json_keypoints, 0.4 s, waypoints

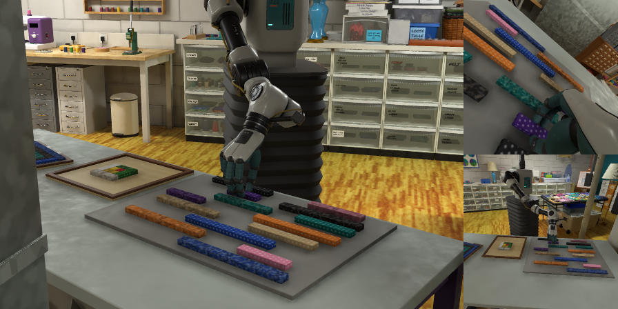R 647 -200 867, 2 -1 -100, 68 -74 2, 19, tips 15 29 124, 24 63 125, 7 63 125, -10 40 65, -21 39 59. Base. Camera 1923 -396 1316, -95 13 -27, 13 99 0
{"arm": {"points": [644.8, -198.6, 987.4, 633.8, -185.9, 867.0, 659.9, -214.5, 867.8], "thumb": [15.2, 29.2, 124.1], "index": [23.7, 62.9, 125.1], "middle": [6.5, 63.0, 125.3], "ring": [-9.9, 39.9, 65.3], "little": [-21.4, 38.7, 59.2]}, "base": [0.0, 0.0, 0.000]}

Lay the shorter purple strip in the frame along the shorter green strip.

{"arm": {"points": [645.2, -198.2, 1004.6, 639.2, -191.1, 884.4, 655.2, -208.6, 884.9], "thumb": [15.2, 36.2, 123.1], "index": [22.9, 59.7, 124.8], "middle": [6.5, 60.7, 124.7], "ring": [-9.8, 39.9, 60.8], "little": [-20.0, 38.8, 55.1]}}
